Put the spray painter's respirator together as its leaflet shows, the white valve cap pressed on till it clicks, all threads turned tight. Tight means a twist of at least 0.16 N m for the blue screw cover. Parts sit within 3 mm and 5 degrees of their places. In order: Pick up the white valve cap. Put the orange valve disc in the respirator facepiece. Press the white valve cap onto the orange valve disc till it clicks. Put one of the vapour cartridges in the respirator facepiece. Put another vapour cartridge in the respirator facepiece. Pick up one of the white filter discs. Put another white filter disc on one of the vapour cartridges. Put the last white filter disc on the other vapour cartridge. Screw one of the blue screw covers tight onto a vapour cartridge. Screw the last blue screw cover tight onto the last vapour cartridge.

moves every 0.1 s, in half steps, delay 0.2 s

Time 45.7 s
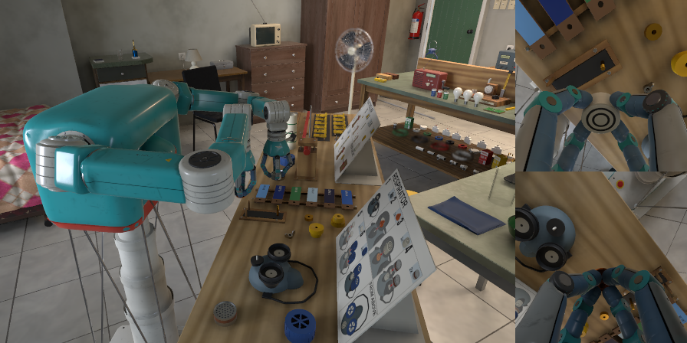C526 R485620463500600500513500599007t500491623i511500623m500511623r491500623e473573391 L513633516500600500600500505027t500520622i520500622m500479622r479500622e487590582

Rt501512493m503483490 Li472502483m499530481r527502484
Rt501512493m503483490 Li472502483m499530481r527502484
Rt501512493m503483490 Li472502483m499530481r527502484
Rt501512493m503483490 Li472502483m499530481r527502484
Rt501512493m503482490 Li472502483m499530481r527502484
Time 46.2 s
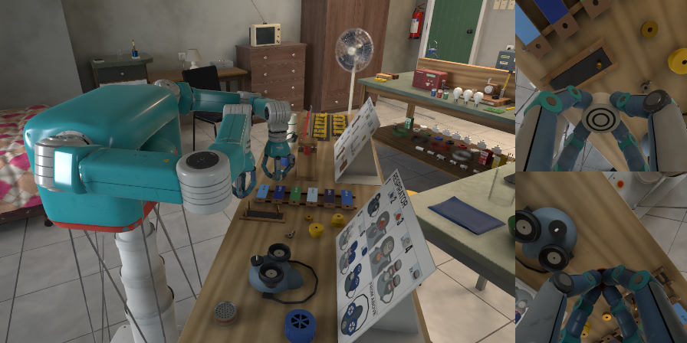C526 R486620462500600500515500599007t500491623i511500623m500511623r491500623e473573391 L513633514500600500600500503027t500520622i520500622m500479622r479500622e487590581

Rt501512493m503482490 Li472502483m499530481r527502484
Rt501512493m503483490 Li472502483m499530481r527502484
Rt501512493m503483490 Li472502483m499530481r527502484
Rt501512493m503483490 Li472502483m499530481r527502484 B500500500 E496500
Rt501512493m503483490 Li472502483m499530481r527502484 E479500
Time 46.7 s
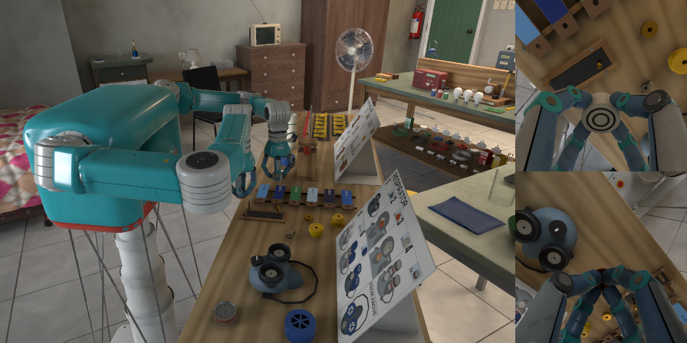C526 R486620462500600500515500599007t500491623i511500623m500511623r491500623e473573391 L513633514500600500600500503027t500520622i520500622m500479622r479500622e487590581

Rt501512493i482500490m503483490 Li472502483m499530481r527502484 E457500
Rt501512493m503483490 Li472502483m499530481r527502484 E444500
R500498502t501512493m503483490 L500498504i472502483m499530481r527502484 E453500
Rt501512493i483500490m503483490 Li472502483m499530481r527502484
Rt501512493m503482490 L496496500i472502483m499530481r527502484
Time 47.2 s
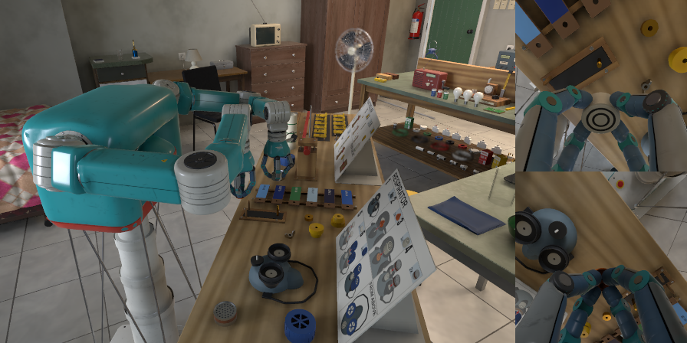C526 R485620461500600500515500599007t500491623i511500623m500511623r491500623e472573391 L513633514500600500600500503027t500520622i520500622m500479622r479500622e487590581

Rt501512493m503482490 L498496498i472502483m499530481r527502484
Rt501512493m503483490 L500498498i472502483m499530481r527502484
Rt501512493m503483490 Li472502483m499530481r527502484
Rt501512493m503483490 Li472502483m499530481r527502484
Rt501512493m503483490 Li472502483m499530481r527502484
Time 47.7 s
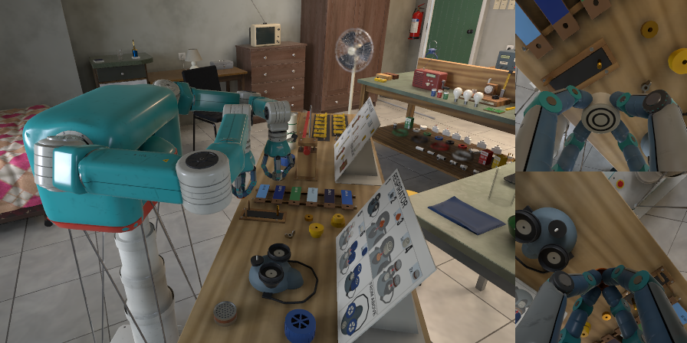C526 R486620462500600500515500599007t500491623i511500623m500511623r491500623e473573391 L513633514500600500600500503027t500520622i520500622m500479622r479500622e487590581

R501508492t501512493m503483490 L496480500i472502483m499530481r527502484
R506524483t501512493m503483490 L496454502i472502483m499530481r527502484
R511542473t501512493m503483490 L483436516i472502483m499530481r527502484e500446520
R517554464t501512493m503483490 L465430533i472502483m499530481r527502484e490436539
R520562460t501512493m503482490 L449446553i472502483m499530481r527502484e473438559
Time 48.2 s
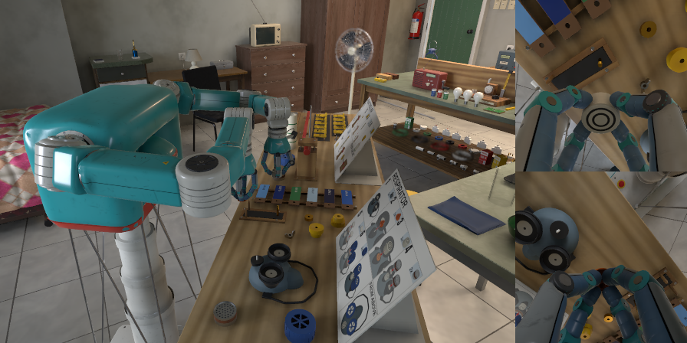C526 R487623460500600500515500599007t500491623i511500623m500511623r491500623e472575389 L513628514500600500600500503027t500520622i520500622m500479622r479500622e488588582

R520568458t501512493m503482490 L436470566i472502483m499530481r527502484e459454572
R522568458t501512493m503483490 L428488571i472502483m499530481r527502484
R520564460t501512493m503483490 L430496569502500502500i472502483m499530481r527502484
R515554468t501512493m503482490 L443504558i472502483m499530481r527502484
R510544479t501512493m503482490 L459516538i472502483m499530481r527502484
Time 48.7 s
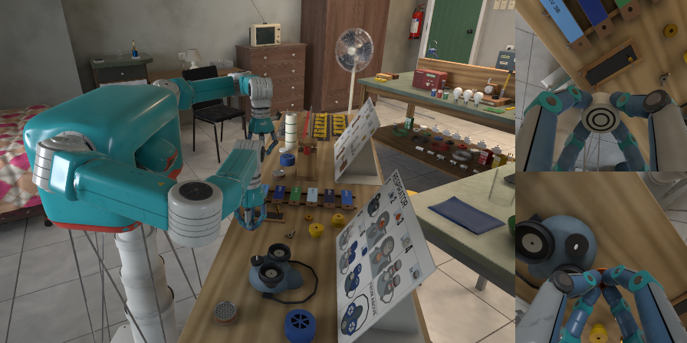C526 R492641449500600500515500599007t500491623i511500623m500511623r491500623e468585381 L499617529501600499600499503027t500520622i520500622m500479622r479500622e479574598

R505526489t501512493m503482490 L478516522i472502483m499530481r527502484
Rt501512493m503482490 L493506509i472502483m499530481r527502484
Rt501512493m503482489 Li472502483m499530481r527502484
R498498500t501512493m503482489 Li472502483m499530481r527502484
Rt501512493m503482489 Li472502483m499530481r527502484
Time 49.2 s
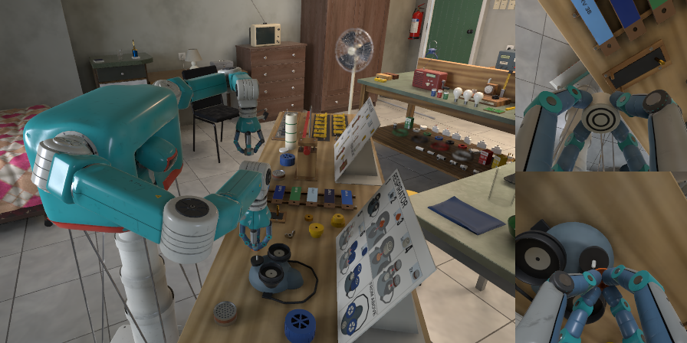C526 R495651443500600499515501599007t500491623i511500623m500511623r491500623e466590378 L490620538500600500600500503027t500520622i520500622m500479622r479500622e470573608

R499504494502500500500t501512493m503483490 Li472502483m499530481r527502484
R503514486t501512493m503483490 Li472502484m499530481r527502484
R502520484t501512493m503483490 Li472502484m499530481r527502484
R499520492t501512493m503482489 Li472502484m499530481r527502484
R498518498t501512493m503482489 Li472502483m499530481r527502484
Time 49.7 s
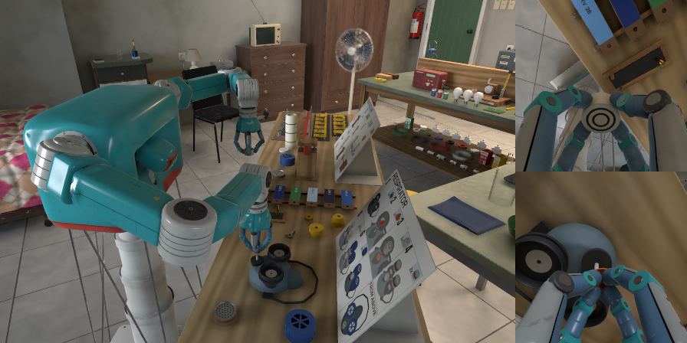C526 R495653442500600500515500599007t500491623i511500623m500511623r491500623e465591377 L490620538500600500600500503027t500520622i520500622m500479622r479500622e470573608

R498520500t501512493m503482489 Li472502483m499530481r527502484
R500514500t501512493m503483490 Li472502483m499530481r527502484
Rt501512493m503483490 Li472502483m499530481r527502484
R498498500t501512493m503482490 Li472502483m499530481r527503484
Rt501512493m503482489 Li472503483m499530481r527503484
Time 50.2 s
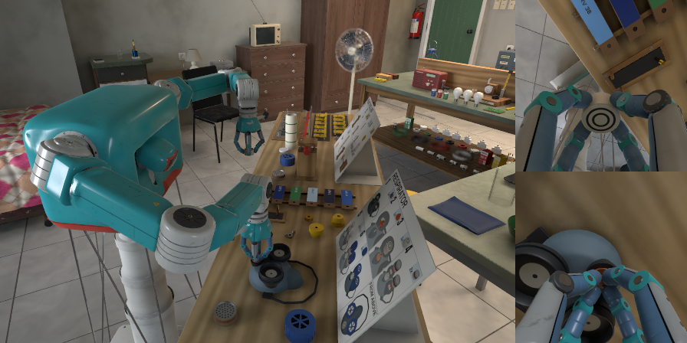C526 R496659441500600500515500599007t500491623i511500623m500511623r491500623e464594377 L490620538500600500600500503027t500520622i520500622m500479622r479500622e471573608

Rt501512493m503482489 Li472503483m499530481r527503484
Rt501512493m503482489 Li472503483m499530481r527503484
Rt501509495i488500493m502487493r510500494 Li472503483m499530481r527503484
Rt500503498i496500498m501496498r503500498 Li472503483m499530481r527503484
Rt500499500i501500500m500501500r499500500 Li472503483m498530481r527503484
